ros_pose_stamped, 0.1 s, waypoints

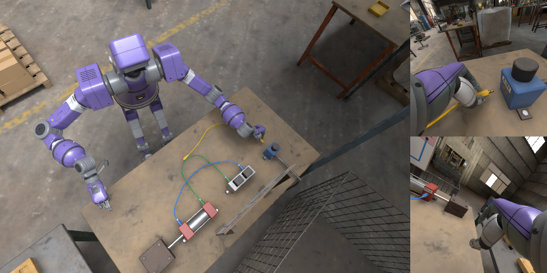R 531 -339 183, 41 0 -91, 91 0 41, 29, tips 15 17 124, 15 77 125, 6 44 74, -10 41 66. L 513 574 52, 37 16 -92, 40 -92 0, 4, tips 16 -32 124, 17 -57 125, 6 -45 62, -10 -43 55. Base. Camera 847 -67 1404, -33 23 -92, 43 90 6
right_pose: {position: {x: 0.5314, y: -0.3387, z: 0.1833}, orientation: {x: 0.692, y: 0.692, z: 0.147, w: 0.148}}
right_gripper: {position: 0.0289}
right_thumb: {thumb_x: 0.0150, thumb_y: 0.0168, thumb_z: 0.1243}
right_index: {index_x: 0.0152, index_y: 0.0775, index_z: 0.1253}
right_middle: {middle_x: 0.0060, middle_y: 0.0438, middle_z: 0.0740}
right_ring: {ring_x: -0.0098, ring_y: 0.0407, ring_z: 0.0656}
left_pose: {position: {x: 0.5128, y: 0.5735, z: 0.0516}, orientation: {x: -0.958, y: -0.201, z: -0.201, w: 0.044}}
left_gripper: {position: 0.0042}
left_thumb: {thumb_x: 0.0156, thumb_y: -0.0318, thumb_z: 0.1240}
left_index: {index_x: 0.0165, index_y: -0.0572, index_z: 0.1255}
left_middle: {middle_x: 0.0062, middle_y: -0.0449, middle_z: 0.0620}
left_ring: {ring_x: -0.0101, ring_y: -0.0433, ring_z: 0.0549}
base: {forward: 0.0000, left: 0.0000, turn_left: 0.000}

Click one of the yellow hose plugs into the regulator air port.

right_pose: {position: {x: 0.5316, y: -0.3384, z: 0.1830}, orientation: {x: 0.693, y: 0.690, z: 0.147, w: 0.147}}
right_gripper: {position: 0.0294}
right_thumb: {thumb_x: 0.0153, thumb_y: 0.0164, thumb_z: 0.1236}
right_index: {index_x: 0.0152, index_y: 0.0773, index_z: 0.1253}
right_middle: {middle_x: 0.0060, middle_y: 0.0436, middle_z: 0.0732}
right_ring: {ring_x: -0.0099, ring_y: 0.0406, ring_z: 0.0657}
left_pose: {position: {x: 0.5195, y: 0.5754, z: 0.0522}, orientation: {x: -0.958, y: -0.199, z: -0.201, w: 0.041}}
left_gripper: {position: 0.0000}
left_thumb: {thumb_x: 0.0173, thumb_y: -0.0468, thumb_z: 0.1191}
left_index: {index_x: 0.0190, index_y: -0.0411, index_z: 0.1193}
left_middle: {middle_x: 0.0061, middle_y: -0.0450, middle_z: 0.0630}
left_ring: {ring_x: -0.0101, ring_y: -0.0434, ring_z: 0.0548}
base: {forward: 0.0000, left: -0.0002, turn_left: 0.000}
